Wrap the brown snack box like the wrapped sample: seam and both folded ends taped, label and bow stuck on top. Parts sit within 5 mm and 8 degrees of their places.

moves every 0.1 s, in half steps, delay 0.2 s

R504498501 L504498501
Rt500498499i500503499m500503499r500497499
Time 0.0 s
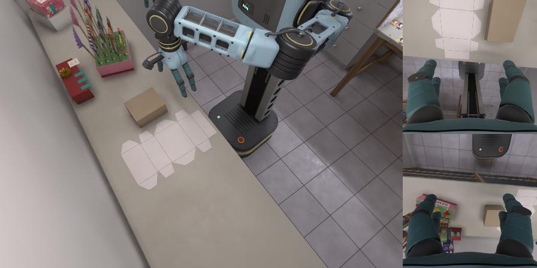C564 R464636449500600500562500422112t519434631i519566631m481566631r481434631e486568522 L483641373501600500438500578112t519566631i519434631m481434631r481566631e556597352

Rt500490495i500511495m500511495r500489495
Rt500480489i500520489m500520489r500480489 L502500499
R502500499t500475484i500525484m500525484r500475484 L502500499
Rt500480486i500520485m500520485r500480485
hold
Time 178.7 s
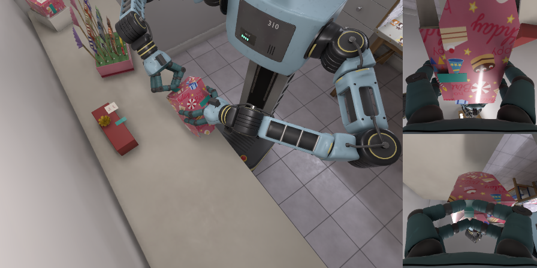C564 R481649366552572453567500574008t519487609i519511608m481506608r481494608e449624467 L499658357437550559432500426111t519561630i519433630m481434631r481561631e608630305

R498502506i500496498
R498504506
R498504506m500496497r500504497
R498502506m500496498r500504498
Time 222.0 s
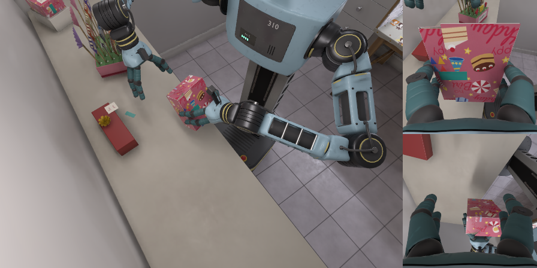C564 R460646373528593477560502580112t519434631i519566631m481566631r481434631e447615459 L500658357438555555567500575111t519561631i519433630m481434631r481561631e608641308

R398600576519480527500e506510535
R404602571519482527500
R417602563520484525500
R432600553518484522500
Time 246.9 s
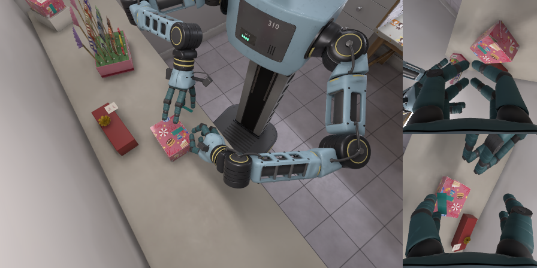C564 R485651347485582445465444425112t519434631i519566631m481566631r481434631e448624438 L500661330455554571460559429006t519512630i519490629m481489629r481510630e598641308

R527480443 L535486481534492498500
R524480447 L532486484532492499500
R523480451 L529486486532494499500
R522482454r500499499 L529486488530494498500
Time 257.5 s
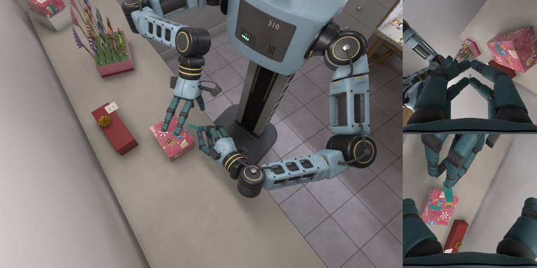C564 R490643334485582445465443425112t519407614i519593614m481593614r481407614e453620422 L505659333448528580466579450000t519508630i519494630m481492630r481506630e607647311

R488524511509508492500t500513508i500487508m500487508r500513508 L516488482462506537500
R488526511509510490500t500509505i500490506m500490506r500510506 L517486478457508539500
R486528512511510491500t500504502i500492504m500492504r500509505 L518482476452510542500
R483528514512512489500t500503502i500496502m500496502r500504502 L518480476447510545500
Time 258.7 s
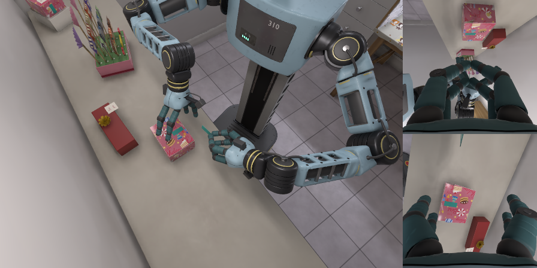C564 R482658340491593464443465425112t519425626i519573627m481573627r481427627e453625425 L512650320436549559427483434000t519508630i519494630m481492630r481506630e618642310

R475544520518520489500 L519458470412536543500
R476544518520520489500 L519458472413538539500
R478544517519520491500 L517458472415538533500e512474495
R480544517519518491500 L517462472416538529500
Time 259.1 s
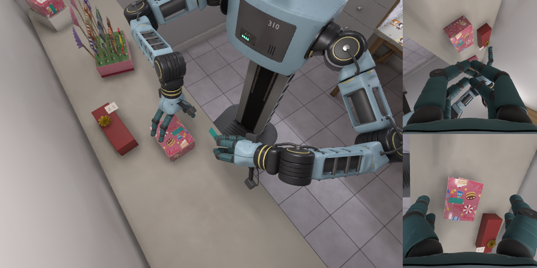C564 R478665343493597475434477429112t519424625i519575626m481575626r481425626e452627426 L515644314432557545427439468000t519508630i519494630m481492630r481506630e622638310

R483544514517518493500 L516462474420538524500
R486542512516516494500 L516466475423538521500
R488540511514516494500 L515466477428536516500
R489538509514516496500 L513470479433534514500
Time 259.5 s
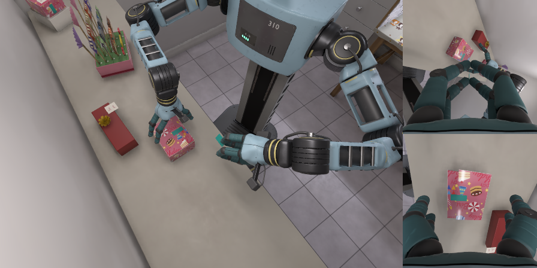C564 R475673345497599486425488435112t519424625i519575626m481575626r481425626e453629425 L518638309430564532437424516000t519508630i519494630m481492630r481506630e624634309

R491534508514514496500 L512472481438532511500
R494532507511512497500 L512476481443532510500
R496532505511512497500 L511476483446530507500
R499530504511512497500 L511478484450528506500
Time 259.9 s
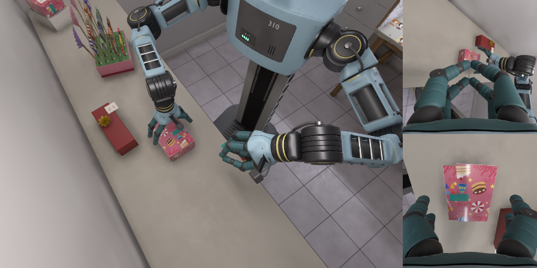C564 R473679346499600494420496441112t519424625i519575626m481575626r481425626e454631424 L520633305430569520450433555000t519508630i519494630m481492630r481506630e625631309

R499520502 L509484490464518502500
L505492497481510501500
L502496501
R501500504
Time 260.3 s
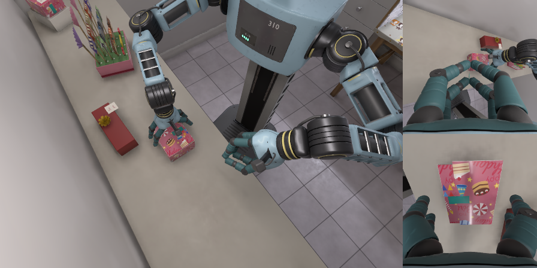C564 R473683347500600500416500445112t519424625i519575626m481575626r481425626e456633421 L522630302430571512462449577000t519508630i519494630m481492630r481506630e625630309

hold
hold
R501530502
R501558502
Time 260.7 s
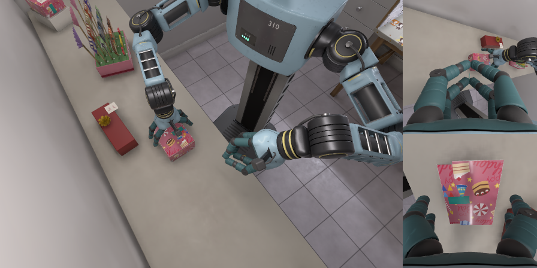C564 R473684347500600500416500445112t519424625i519575626m481575626r481425626e456633421 L522630302430571512462450578000t519508630i519494630m481492630r481506630e625629308

R501566502
R499550502
R499528502
hold
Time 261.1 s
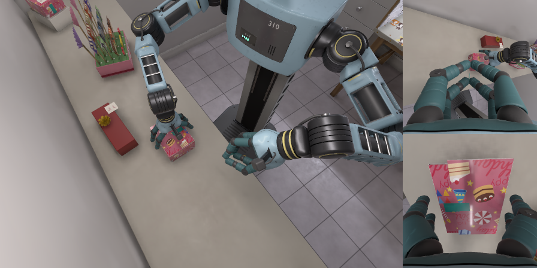C564 R473692347500600501416500445112t519424625i519575626m481575626r481425625e457636421 L522630302430571512462450578000t519508630i519494630m481492630r481506630e625629308

hold
R501500502t500506503i500495503m500495503r500505503
Rt500512506i500489506m500489506r500511506
Rt500512505i500489505m500489505
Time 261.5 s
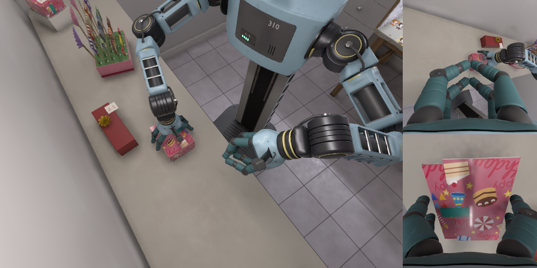C564 R473694347500600500416500445112t519424625i519575626m481575626r481425626e457637421 L522630302430571512462450578000t519508630i519494630m481492630r481506630e625629308

Rt500510503i500489503m500489503r500510503
Rt500504502i500501500m500501500r500503501
Rt500508503i500493503m500492503r500506502
Rr500504502
Ri500490504m500490504
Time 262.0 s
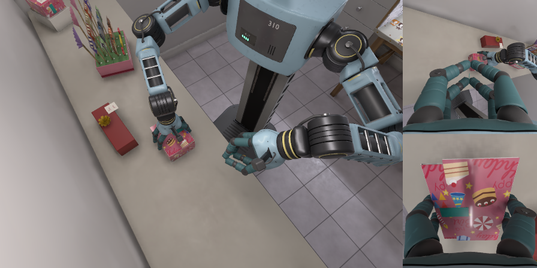C564 R473694347500600500416500445112t519434630i519569629m481569629r481434630e457637422 L522630302430571512462450578000t519508630i519494630m481492630r481506630e625629308

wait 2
R499482504485502494500
R498464506471502485500
R500442508455506476500
R505428510442506470500t500508502i500491503m500491503r500506502
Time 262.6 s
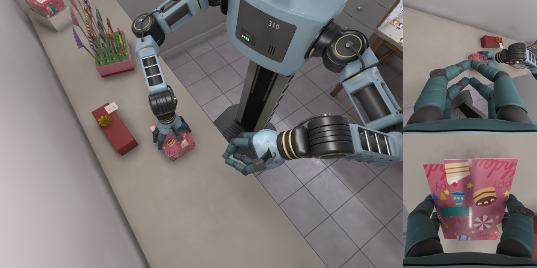C564 R473693347501600497416499446112t519435631i519567630m481567630r481435631e457637422 L522630301430571512462450578000t519508630i519494630m481492630r481506630e625629308

R520422510430508462500t500509503i500489504m500489504r500508503
R534420510421510458500t500510503i500488504m500487504r500509503 L498498506
R553428510416510452500t500511503i500486504m500486504r500510503 L487500521
R566440511415508450500t500512503i500485504m500484504r500512503 L474500538
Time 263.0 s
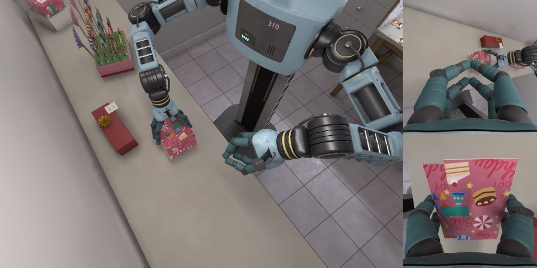C564 R475682347517592464414496449112t519436631i519567630m481567630r481435631e451638438 L522630302430571512462450578000t519508630i519494630m481492630r481506630e625629308

R573456513419506451500t500513504i500483505m500483505r500513504 L460498557
R572468517424506454500t500514504i500482505m500482505r500514504 L451492567
R566478524431504459500t500515503i500480505m500480505r500516504 L443488579
R555486527442504464500t500516503i500479505m500478505r500517504 L437486586
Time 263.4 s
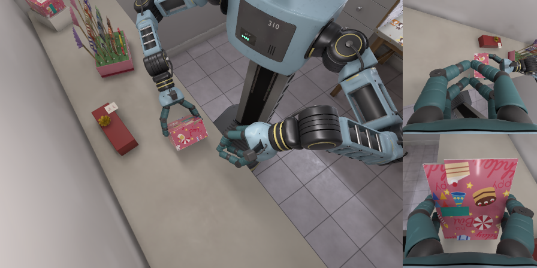C564 R486673347536559428411498455112t519436631i519566630m481567630r481436631e452642460 L517630308431571512462450578000t519508630i519494630m481492630r481506630e622630308

R535492521461504476500t500517503i500477505m500477505r500519504 L435488591
R517498511479504485500t500517504i500475506m500475506r500520505 L433492593
Rt500518504i500474505m500473505r500522504 L438504588
Rt500519505i500472506m500472506r500523505 L446516578
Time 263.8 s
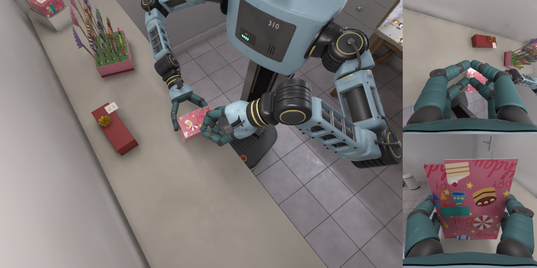C564 R494670350542528414410501457112t519437631i519566630m481566630r481436631e457646472 L507628321431571512462450578000t519508630i519494630m481492630r481506630e610631305

Rt500521505i500471506m500470506r500525505 L460532563
Ri500469506m500469506r500526505 L473542548
Rt500523504i500468505m500467506r500528505 L487534530
hold
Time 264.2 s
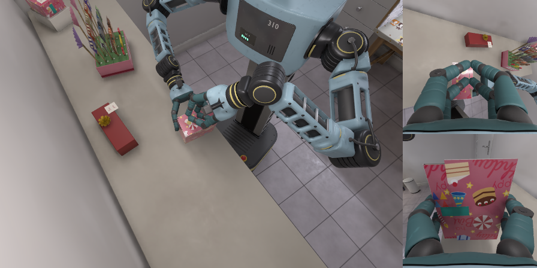C564 R495670350542525413410502457112t519437631i519566631m481566630r481437631e458647473 L498632333431571511462450578000t519508630i519494630m481492630r481506630e598632305

hold
hold
L502500501
hold
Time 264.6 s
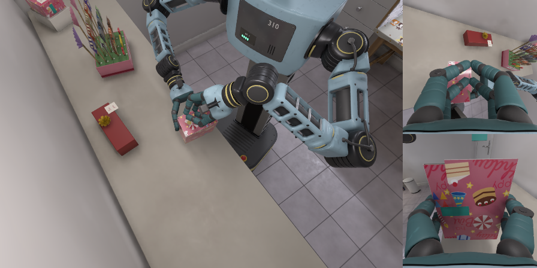C564 R495670350542526413410502457112t519437631i519566631m481566630r481437631e458647473 L496635336431571512462450578000t519508630i519494630m481492630r481506630e597634306

hold
hold
L504500499
R504496499
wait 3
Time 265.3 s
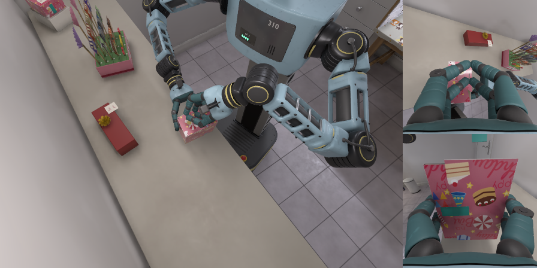C564 R495670350542526413410502457112t519437631i519566631m481566630r481437631e458647473 L497635336431571512462450578000t519508630i519494630m481492630r481506630e597634306

hold
L500510500502500499500
L498520499505500497500
L498526499506502495500
L498522499
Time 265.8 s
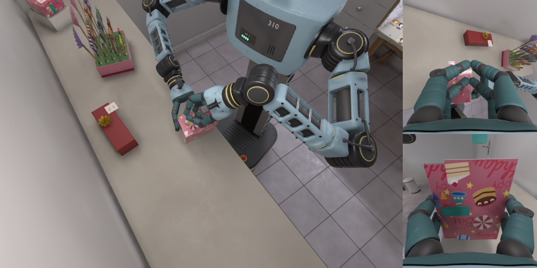C564 R495670350542526413410502457112t519437631i519566631m481566630r481437631e458647473 L497636335431571512462450578000t519508630i519494630m481492630r481506630e597634306

L502518499497500497500
L505516497489500495500
Rr500527505 L506512495485500494500
L505508497483500493500
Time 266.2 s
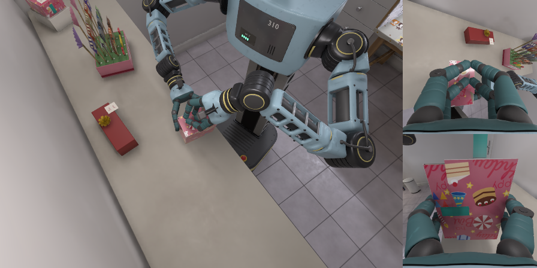C564 R495670350542526413410502457112t519437631i519566631m481566630r481437631e458647473 L496640335432572514461449577000t519508630i519494630m481492630r481506630e598635306

L502504499483500493500
L502502501484500491500
L501504502482500490500
L501502504482500490500
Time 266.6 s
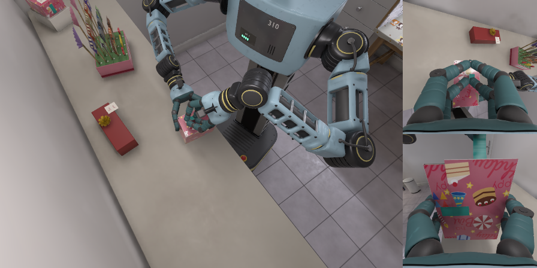C564 R495670350542526413410502457112t519437631i519566631m481566630r481437631e458647473 L497641334435576507460457581000t519508630i519494630m481492630r481506630e596634306

L503502505480500490500
L501502504481500492500
L501502502487500494500
hold
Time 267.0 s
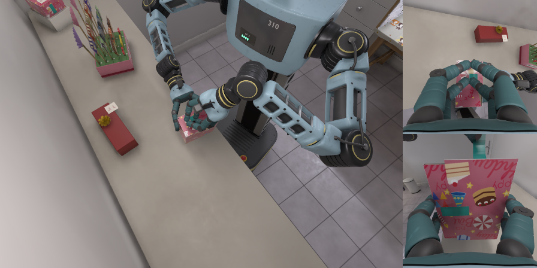C564 R495670350542526413410502457112t519437631i519565631m481566630r481437631e458647473 L497642334439579500458468585000t519508630i519494630m481492630r481506630e593632306

hold
hold
L503500505492500498500
L502500507487500494500
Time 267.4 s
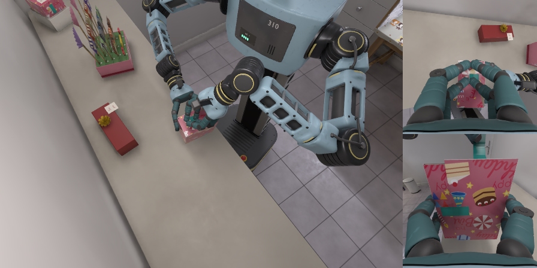C564 R495670350542526413410502457112t519437631i519565631m481566630r481437631e458647473 L496643334441581495457474586000t519508630i519494630m481492630r481506630e591631306

Rr500526504 L502500509482502490500
L502500507482500490500
L502502507480500490500
L502502507481500492500
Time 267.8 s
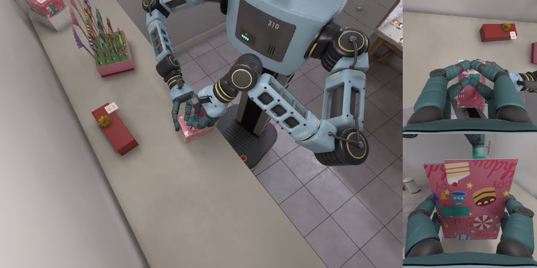C564 R495670350542526413410502457112t519437631i519565631m481566630r481437631e458647473 L496643335443582491456480588000t519508630i519494630m481492630r481506630e589629306

L500504506479500492500
L500504506482500490500
L500506506482500490500
L500506506484502491500
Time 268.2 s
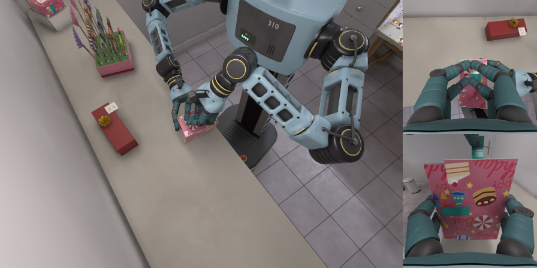C564 R495670350542526413410502457112t519437631i519566631m481566630r481437631e458647473 L496643335448583482456492589000t519508630i519494630m481492630r481506630e584627307

L501508504485502494500
L501506504487500494500
hold
hold
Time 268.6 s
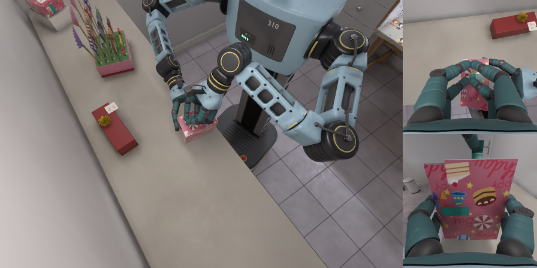C564 R495670350542526413410502457112t519437631i519566630m481566630r481437631e458647473 L496645336452584474456503590000t519508630i519494630m481492630r481506630e580625308

L501500502498500499500
hold
hold
hold
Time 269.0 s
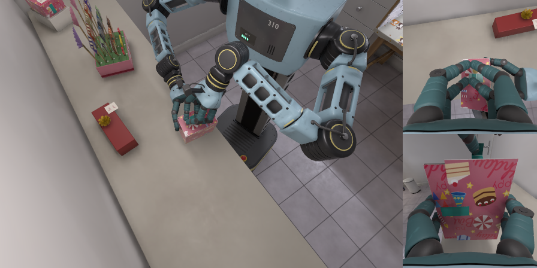C564 R495670350542525413410502457112t519437631i519566630m481566630r481437631e458647473 L496645336453584471456507590000t519508630i519494630m481492630r481506630e579624308

L502504501496500499500
L502510499492500498500
L502512499
L502514501
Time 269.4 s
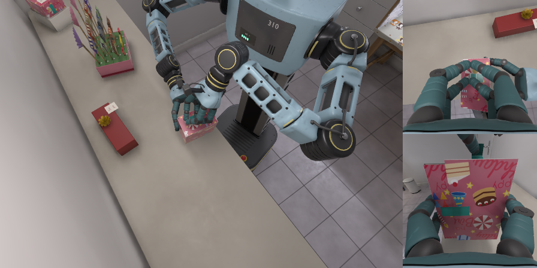C564 R495670350542525413410502457112t519437631i519566630m481566630r481437631e458647473 L496646336454583470456507590000t519508630i519494630m481492630r481506630e579624308

L501514502
R504498501 L501516502
L501514502
hold
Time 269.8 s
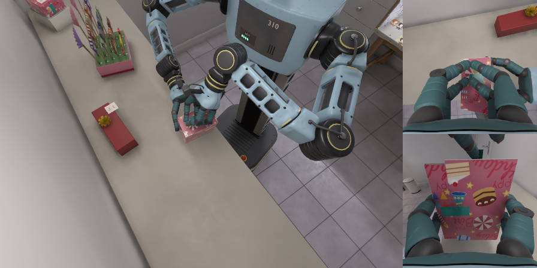C564 R495670350542526413410502457112t519438631i519566630m481566630r481437631e458647473 L496648336454583468456510589000t519508630i519494630m481492630r481505630e578624308

hold
Ri500467506m500466506r500524505
hold
hold
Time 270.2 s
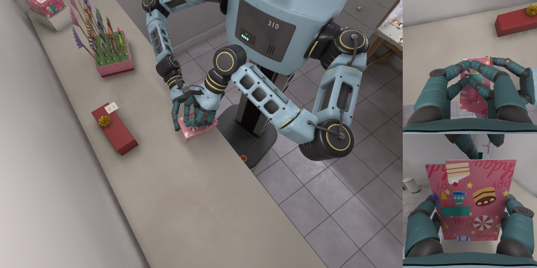C564 R495670350542526413410502457112t519438631i519565631m481566630r481437631e458647473 L496649336454583468456511589000t519508630i519494630m481491631r481504629e578625308

Lm500504499r500500501
Lt500501500i500498500m500502499r500503501
L504504499t500503501i500496501m500499500r500507502
L506504495i500495501m500498500r500508502
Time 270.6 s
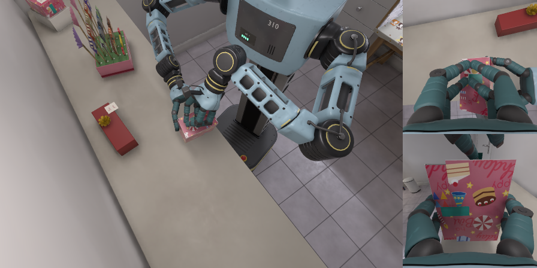C564 R495670350542526413410502457112t519437631i519565631m481566630r481437631e458647473 L496649336454583468456511589000t519508630i519494630m481491631r481503629e578625308

L506504493t500507500i500492501m500493500r500514502
Lm500493500r500515503
Lt500504500m500493500r500516503
Lm500494500r500517504
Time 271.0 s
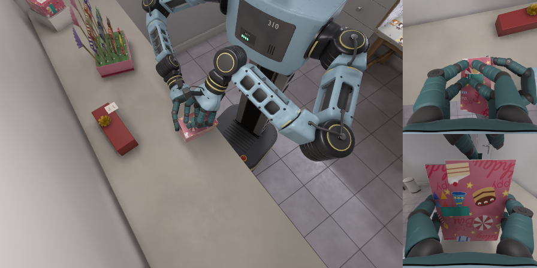C564 R495670350542526413410502457112t519437631i519565631m481566630r481437631e458647473 L496649336454583468456511589006t519511631i519489631m481489631r481506628e579625308

L505502497r500518505
L506502493m500495501r500519506
L509502492t500503500i500497500r500522506
L506502495m500500501r500522505
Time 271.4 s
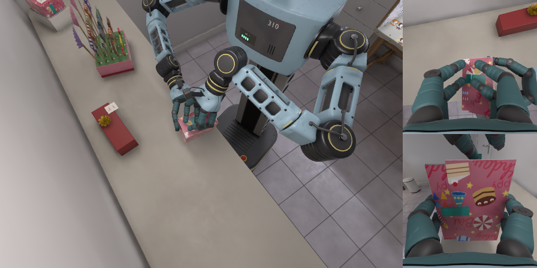C564 R495670351542526413410502457112t519437631i519565631m481566630r481437631e458647473 L496649335454583468456511589014t519515631i519485631m481483631r481510627e579625308

L505504497t500502500m500501500r500522504
L503504497r500521504
L503504497
Lr500518504
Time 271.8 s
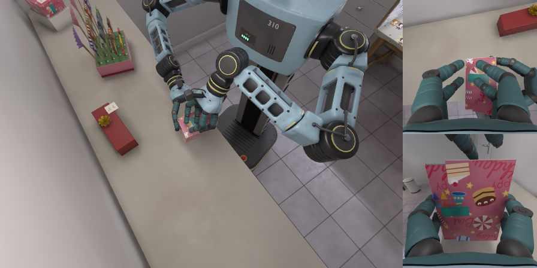C564 R495670351542526413410502457112t519437631i519565631m481566630r481437631e458647473 L497649334454583468456510589019t519518631i519482631m481481631r481516630e581625308

hold
hold
Lr500515503
Lr500514503
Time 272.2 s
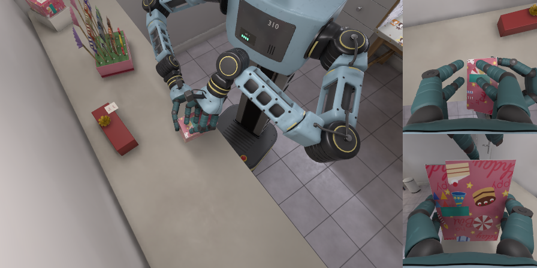C564 R495671351542526413410502457112t518437631i519565631m481566630r481437631e458647473 L497648333454583468456510589020t519518631i519482631m481482631r481521631e581625307

Lr500513504
hold
Lr500512503
Lr500512503
L503504503
L504500501r500511502
L504496499
L503492497
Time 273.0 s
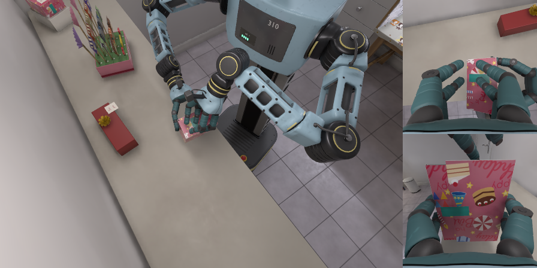C564 R495671351542526413410502457112t518437631i519565631m481566630r481437631e458647473 L497648333454583468456510589020t519518631i519482631m481482631r481520632e582625307

L502486499r500509502
L498476501
L495472503r500506501
L497478503500500500500r500502500
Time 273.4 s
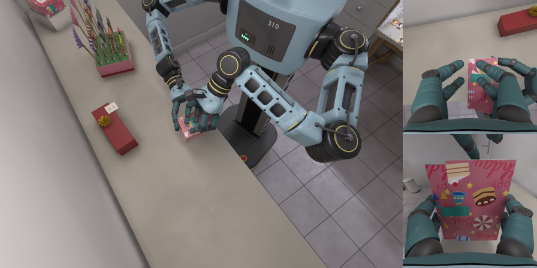C564 R495670350542526413410502457112t519437631i519565631m481566630r481437631e458647473 L498647332454583468456510589020t519518631i519482631m481482631r481523633e582624307

L499488502r500493498
Lr500490497
hold
hold
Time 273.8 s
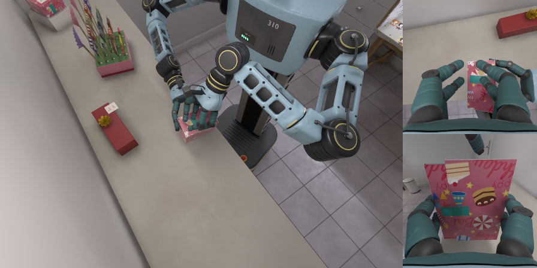C564 R495670350542525413410502457112t519437631i519565631m481565631r481436631e458647473 L497644333455583468456510589020t519518631i519482631m481482631r481528634e580622308

L498502508502500501500
L494508513
L494514513
L497520511
